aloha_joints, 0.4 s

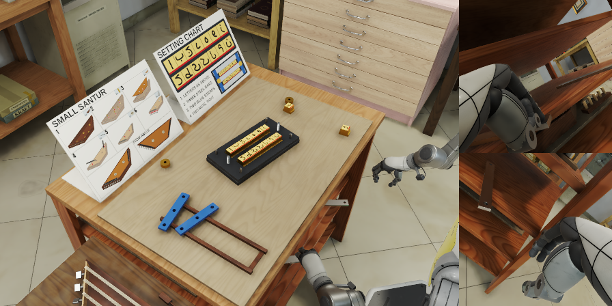R joints 32 103 -95 128 -33 -30 124, 393 -430 506, 9 1 -100, 99 8 9, 41, tips 14 23 134, 26 79 135, 7 80 135, -11 43 71. L joints -9 20 -38 116 -6 -16 26, 498 50 478, 51 -48 -71, -66 31 -68, 0, tips 22 -48 87, 20 -45 132, 7 -47 81, -11 -43 72. Torso joints 397. Base. Camera 222 919 1843, 41 -59 -70, -82 -57 0
[-0.152, 0.356, -0.661, 2.031, -0.099, -0.286, 0.458, 0.00, 0.022, -0.048, 0.087, 0.020, -0.045, 0.132, 0.007, -0.047, 0.081, -0.011, -0.043, 0.072, 0.557, 1.793, -1.653, 2.236, -0.583, -0.530, 2.160, 0.39, 0.014, 0.023, 0.134, 0.026, 0.079, 0.135, 0.007, 0.080, 0.135, -0.011, 0.043, 0.071, 0.397, 0.000, 0.000, 0.000]

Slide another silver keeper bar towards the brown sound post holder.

[-0.171, 0.368, -0.682, 2.044, -0.104, -0.274, 0.448, 0.00, 0.022, -0.048, 0.087, 0.021, -0.039, 0.129, 0.007, -0.047, 0.081, -0.011, -0.043, 0.072, 0.557, 1.794, -1.653, 2.236, -0.582, -0.530, 2.160, 0.39, 0.014, 0.023, 0.134, 0.026, 0.079, 0.135, 0.007, 0.079, 0.135, -0.011, 0.043, 0.071, 0.397, 0.000, 0.000, 0.000]
